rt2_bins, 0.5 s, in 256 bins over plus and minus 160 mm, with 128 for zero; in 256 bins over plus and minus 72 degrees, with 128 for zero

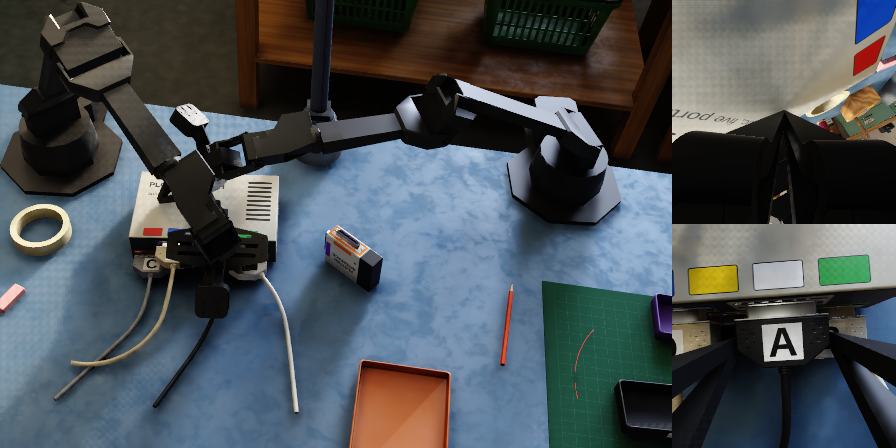R 324 -142 798, -41 -1 -91, -2 100 0, 66. L 216 -254 824, -6 -76 -65, 79 -43 44, 0. Camera 1129 -4 1835, -65 3 -76, -2 100 6

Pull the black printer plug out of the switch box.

0 124 128 126 127 128 128 0 128 128 128 128 128 128 255
